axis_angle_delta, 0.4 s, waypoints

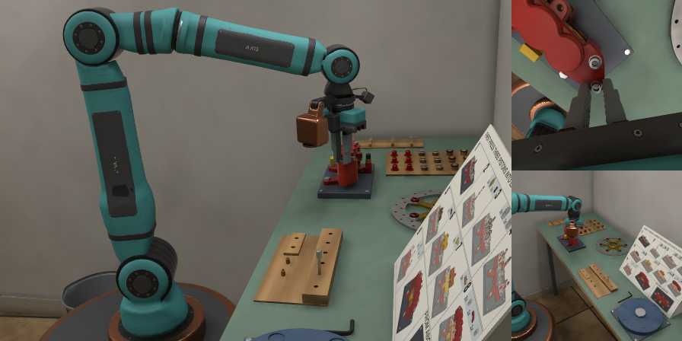R 570 66 99, 0 0 -100, 79 -61 0, 18. Camera 550 -1178 505, -15 94 -32, 99 12 -9

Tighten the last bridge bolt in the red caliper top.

position: 0.1 0.0 0.0; rotation: 0.00 -0.02 1.00 26.9; gripper: 2.6
